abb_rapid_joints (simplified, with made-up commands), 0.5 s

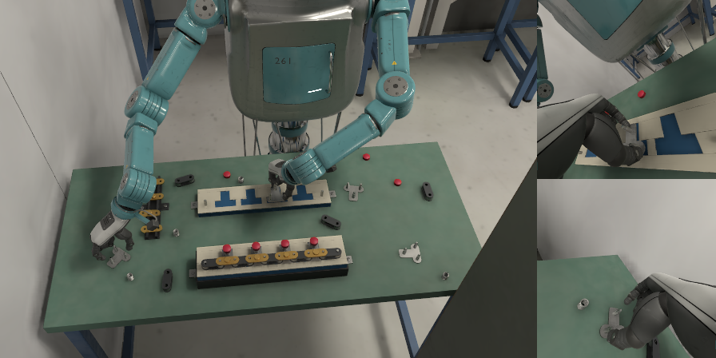R joints 40 38 -21 71 8 -86 72, 541 -516 47, 0 0 -100, 34 -94 0, 34, tips 15 13 124, 16 80 125, 6 43 74. L joints 79 -1 -101 62 120 -69 -99, 383 -78 43, 4 -8 -100, 86 50 0, 25, tips 14 -20 124, 15 -74 125, 6 -45 63. Torso joints 369. Base. Camera 1254 -188 1170, -63 6 -78, 10 100 -1
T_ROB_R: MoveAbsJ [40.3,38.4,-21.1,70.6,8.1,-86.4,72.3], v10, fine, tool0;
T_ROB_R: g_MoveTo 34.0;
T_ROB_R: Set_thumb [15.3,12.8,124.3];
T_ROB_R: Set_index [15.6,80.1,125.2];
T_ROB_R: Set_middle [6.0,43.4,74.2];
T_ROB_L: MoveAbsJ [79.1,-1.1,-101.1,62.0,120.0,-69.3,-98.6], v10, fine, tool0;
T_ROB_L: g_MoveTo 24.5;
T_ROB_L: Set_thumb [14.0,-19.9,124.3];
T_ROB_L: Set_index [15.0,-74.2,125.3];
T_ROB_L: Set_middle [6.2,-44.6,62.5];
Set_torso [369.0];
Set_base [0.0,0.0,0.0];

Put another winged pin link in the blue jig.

T_ROB_R: MoveAbsJ [39.6,37.3,-21.5,67.7,7.1,-83.3,73.2], v30, fine, tool0;
T_ROB_R: g_MoveTo 34.1;
T_ROB_R: Set_thumb [15.4,12.8,124.3];
T_ROB_R: Set_index [15.6,80.3,125.2];
T_ROB_R: Set_middle [6.0,43.4,73.6];
T_ROB_L: MoveAbsJ [78.7,-2.0,-100.7,60.4,119.4,-71.5,-99.5], v20, fine, tool0;
T_ROB_L: g_MoveTo 9.3;
T_ROB_L: Set_thumb [14.2,-30.8,122.3];
T_ROB_L: Set_index [16.1,-63.5,123.3];
T_ROB_L: Set_middle [6.2,-44.7,62.4];
